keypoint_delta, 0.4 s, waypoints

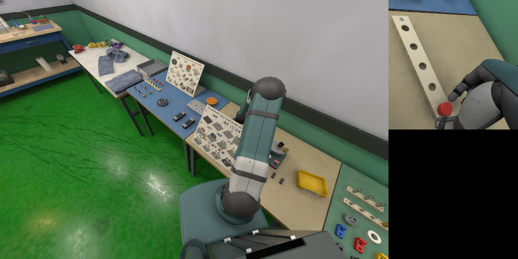R 292 781 592, -6 98 -20, 30 21 93, 18, tips 15 24 124, 15 70 126, 7 44 74. Base. Camera 818, 0 80 60, 100 0 0

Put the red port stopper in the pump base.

R501505500500500505496498493t500505500i500495500m500500500 B500500500
